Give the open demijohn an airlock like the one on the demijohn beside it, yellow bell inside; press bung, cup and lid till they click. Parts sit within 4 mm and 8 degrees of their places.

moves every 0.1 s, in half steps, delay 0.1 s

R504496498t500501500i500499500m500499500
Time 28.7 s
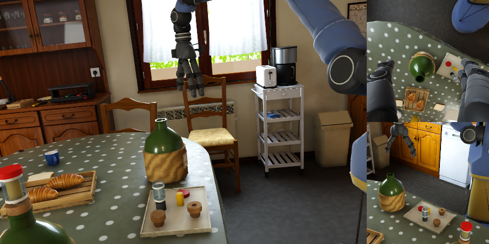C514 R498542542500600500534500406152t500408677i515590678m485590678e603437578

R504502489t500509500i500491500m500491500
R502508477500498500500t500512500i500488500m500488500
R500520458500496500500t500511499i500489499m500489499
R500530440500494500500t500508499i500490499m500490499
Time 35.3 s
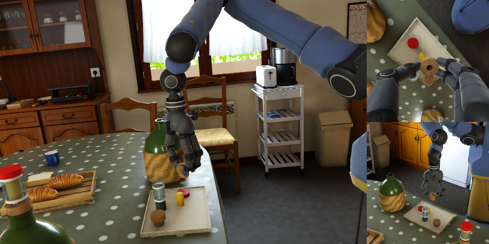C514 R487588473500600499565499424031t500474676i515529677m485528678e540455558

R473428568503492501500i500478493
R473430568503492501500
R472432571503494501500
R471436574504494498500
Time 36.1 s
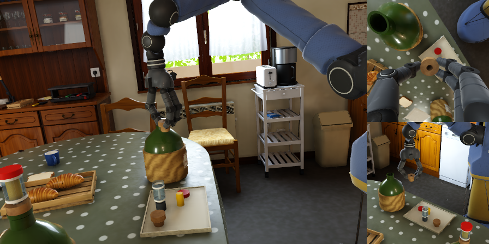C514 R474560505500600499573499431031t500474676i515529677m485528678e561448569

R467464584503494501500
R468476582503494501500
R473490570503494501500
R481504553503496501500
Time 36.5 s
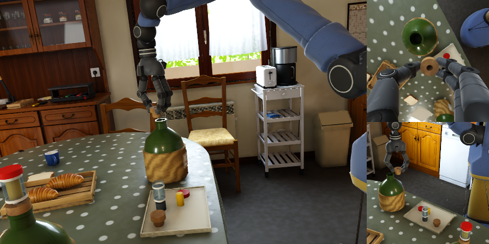C514 R466552524500600499576499435031t500474676i515529677m485528678e566444569

R488512530503498501500
R495514513503498501500
R502508504
hold
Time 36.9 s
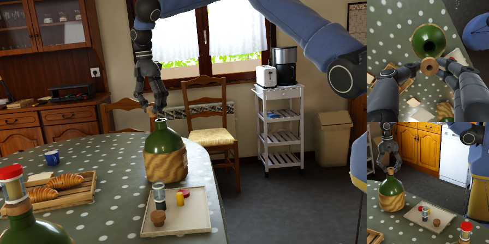C514 R462555532500600500578500437031t500474676i515529677m485528678e565446570

hold
hold
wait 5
R503496496
hold
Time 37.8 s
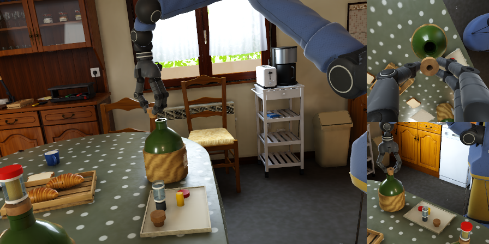C514 R462556532500600500578500437031t500474676i515529677m485528678e565446570

R504496498
hold
hold
R512498512
R524500526
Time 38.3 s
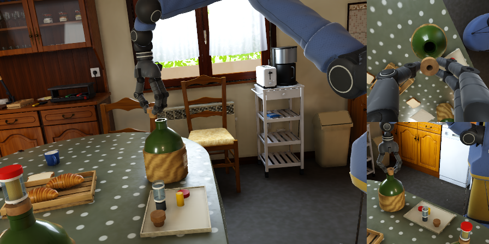C514 R463555532500600500578500437031t500474676i515529677m485528678e565446570

R530506535e526502517
R528514531e524490504
R519516517e510494502
R509514505
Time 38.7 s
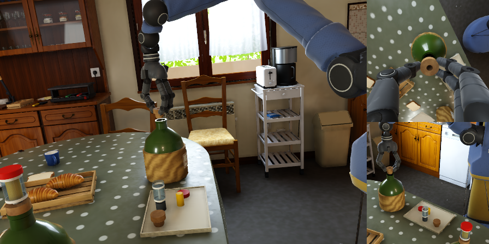C514 R468558539500600500578500437031t500474676i515529677m485528678e571445573

R502512499
R502510499
R504504498
hold
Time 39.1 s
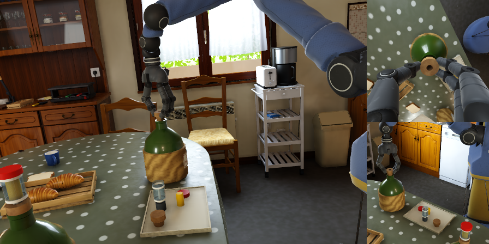C514 R468562540500600500578500437031t500474676i515529677m485528678e571446574

R504496498t500526489m500478492
hold
R502498499t500530487i500475492m500475491
R502502499t500532485i500473490m500473489
R504506498t500533485m500472489
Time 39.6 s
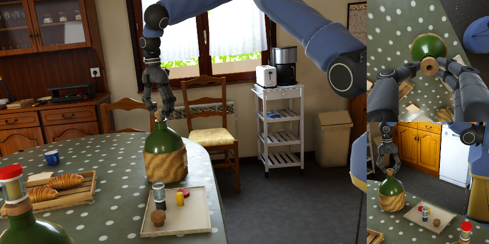C514 R468562540500600500578500437031t500474676i515528677m485527677e571446574

R504508498i500472490
R502508499
R502508499
R504508498
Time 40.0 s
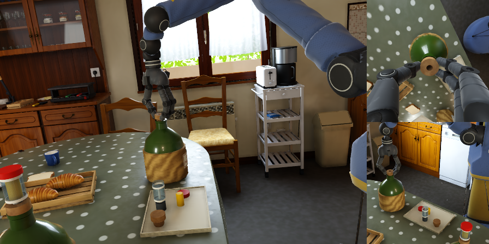C514 R468564540500600500578500437031t500474676i515528677m485527677e570447575

R504506498
R504508498
R502512499
R502516499
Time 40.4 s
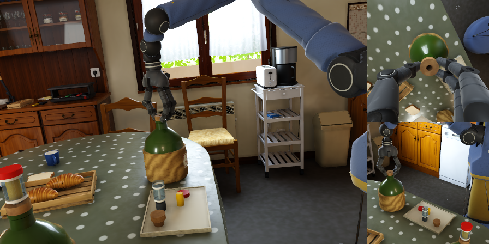C514 R468565539500600500578500437031t500474676i515528677m485527677e570448576

R502520499
R502526499t500534484i500473491m500474491
R502528499
R503532501
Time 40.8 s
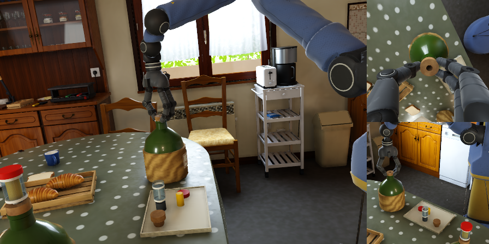C514 R468566539500600500578500437030t500474676i515528677m485527677e569448576

R504538500
R500498500
R502498499
hold
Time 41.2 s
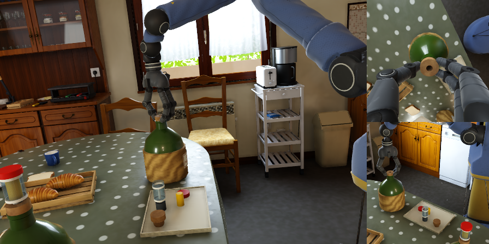C514 R468566540500600500578500437031t500475676i515528677m485527677e569448575

hold
hold
hold
R504496498
R504494498
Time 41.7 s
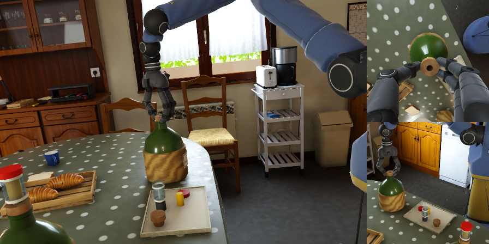C514 R468566540501600500578499437031t500475676i515528677m485527677e569448575

R504494498
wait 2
Rt500518493i500486496m500486496
R504496498t500501500i500499500m500499500
Rt500499500i500501500m500501500
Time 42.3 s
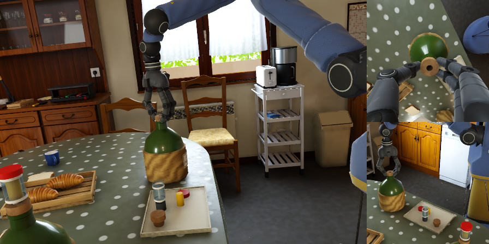C514 R468566539500600500578500437031t500474676i515528677m485527677e570448575

Rt500498500i500503500m500503500
Rt500498499i500504500m500504500
Rt500491500i500508500m500508500
Rt500490500i500508500m500509500
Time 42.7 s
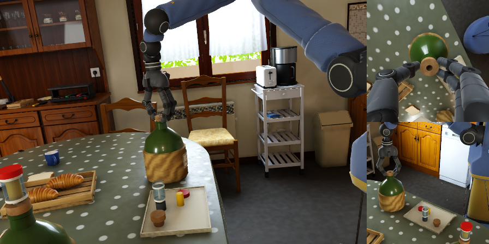C514 R468566539500600500578500437038t500471676i515531678m485531678e570448576

Ri500504500m500505500
R502494499t500495500i500502500m500503500
R502480499t500494500i500504500m500505500
R504464494
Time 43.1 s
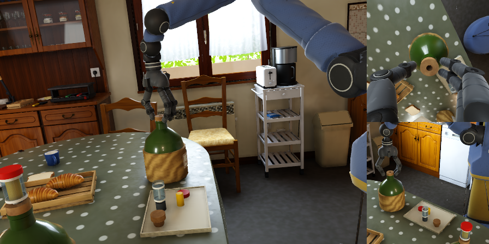C514 R468565540500600500578500437054t500461676i515538678m485538678e570448576

R503454470
R502454444
R500470420
R499492405
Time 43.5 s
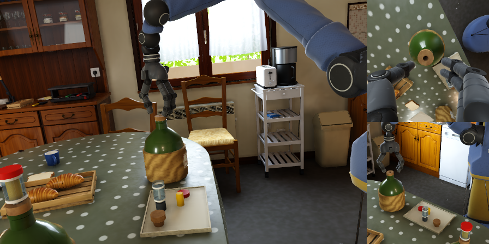C514 R468557533500600500578500437063t500457676i515542678m485542678e570443571

R499512401
R500524402
R501534404
R502542406
